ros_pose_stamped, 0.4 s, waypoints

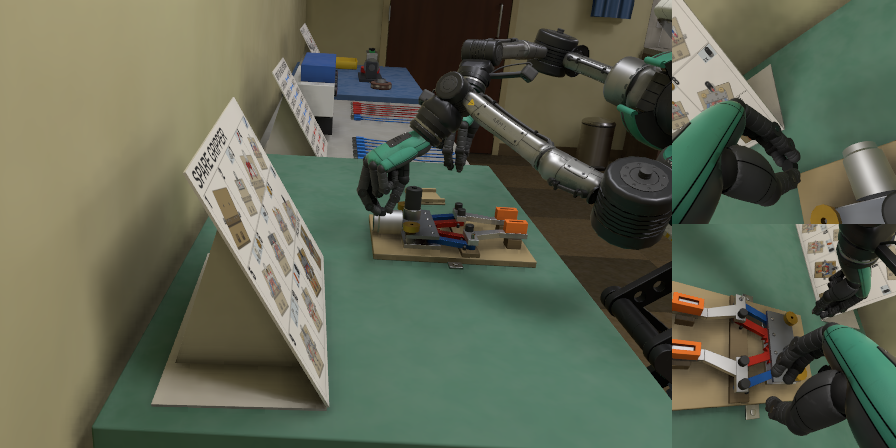R 501 -100 128, 0 -1 -100, 49 87 -1, 20, tips 16 30 124, 24 64 125, 6 65 125, -10 40 66, -22 39 60. L 654 63 86, 1 -1 -100, -98 -18 -1, 6, tips 15 -34 124, 24 -53 125, 6 -57 126, -10 -42 56, -22 -42 51. Base. Camera 745 1142 446, -1 -94 -35, -100 -1 5
right_pose: {position: {x: 0.5011, y: -0.0996, z: 0.1281}, orientation: {x: 0.255, y: 0.967, z: -0.005, w: 0.002}}
right_gripper: {position: 0.0200}
right_thumb: {thumb_x: 0.0155, thumb_y: 0.0295, thumb_z: 0.1240}
right_index: {index_x: 0.0242, index_y: 0.0642, index_z: 0.1253}
right_middle: {middle_x: 0.0065, middle_y: 0.0649, middle_z: 0.1250}
right_ring: {ring_x: -0.0096, ring_y: 0.0400, ring_z: 0.0661}
right_little: {little_x: -0.0216, little_y: 0.0389, little_z: 0.0598}
left_pose: {position: {x: 0.6538, y: 0.0630, z: 0.0864}, orientation: {x: -0.767, y: 0.642, z: -0.007, w: 0.001}}
left_gripper: {position: 0.0056}
left_thumb: {thumb_x: 0.0151, thumb_y: -0.0345, thumb_z: 0.1243}
left_index: {index_x: 0.0236, index_y: -0.0529, index_z: 0.1255}
left_middle: {middle_x: 0.0064, middle_y: -0.0571, middle_z: 0.1256}
left_ring: {ring_x: -0.0104, ring_y: -0.0423, ring_z: 0.0557}
left_little: {little_x: -0.0222, little_y: -0.0422, little_z: 0.0508}
base: {forward: 0.0000, left: 0.0000, turn_left: 0.000}

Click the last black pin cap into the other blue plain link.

right_pose: {position: {x: 0.5013, y: -0.0997, z: 0.1280}, orientation: {x: 0.262, y: 0.965, z: -0.007, w: 0.002}}
right_gripper: {position: 0.0201}
right_thumb: {thumb_x: 0.0156, thumb_y: 0.0294, thumb_z: 0.1241}
right_middle: {middle_x: 0.0065, middle_y: 0.0641, middle_z: 0.1250}
right_ring: {ring_x: -0.0097, ring_y: 0.0401, ring_z: 0.0655}
right_little: {little_x: -0.0215, little_y: 0.0389, little_z: 0.0599}
left_pose: {position: {x: 0.5397, y: 0.0678, z: 0.0851}, orientation: {x: -0.767, y: 0.642, z: -0.001, w: -0.003}}
left_gripper: {position: 0.0000}
left_thumb: {thumb_x: 0.0151, thumb_y: -0.0475, thumb_z: 0.1203}
left_index: {index_x: 0.0226, index_y: -0.0489, index_z: 0.1235}
left_middle: {middle_x: 0.0063, middle_y: -0.0491, middle_z: 0.1216}
left_ring: {ring_x: -0.0107, ring_y: -0.0424, ring_z: 0.0556}
left_little: {little_x: -0.0218, little_y: -0.0421, little_z: 0.0506}
base: {forward: -0.0002, left: 0.0001, turn_left: 0.000}
